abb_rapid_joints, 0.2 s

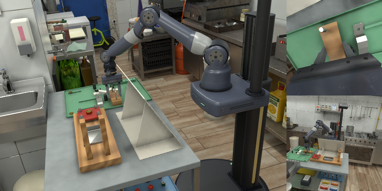R joints 34 64 59 11 64 -129, 544 -273 898, 0 21 -98, 100 0 0, 53. Torso joints 585. Base. Camera 722 1129 1556, -22 -87 -43, -96 28 -8
MoveAbsJ [33.5,64.1,59.2,11.3,63.7,-129.4], vmax, fine, tool0;
g_MoveTo 53.4;
Set_torso [585.3];
Set_base [0.0,0.0,0.0];

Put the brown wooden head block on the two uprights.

MoveAbsJ [33.5,63.5,59.2,11.2,64.4,-129.1], vmax, fine, tool0;
g_MoveTo 43.7;
